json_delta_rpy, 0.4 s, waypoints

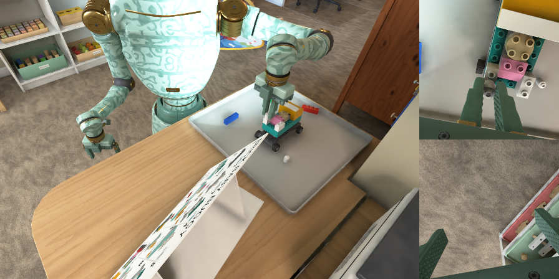R 371 -294 559, 0 0 -100, 0 100 0, 110. L 448 353 900, 3 1 -100, 75 66 3, 14. Base. Camera 1057 169 1440, -67 0 -74, -2 100 1

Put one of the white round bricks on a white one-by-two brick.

{"right": {"position": {"x": 0.7, "y": 0.4, "z": 0.0}, "rotation": {"roll": -0.1, "pitch": 0.0, "yaw": 0.0}}, "left": {"position": {"x": -0.3, "y": -0.2, "z": -0.5}, "rotation": {"roll": -0.2, "pitch": 0.5, "yaw": -0.5}, "grip": 0.27}}
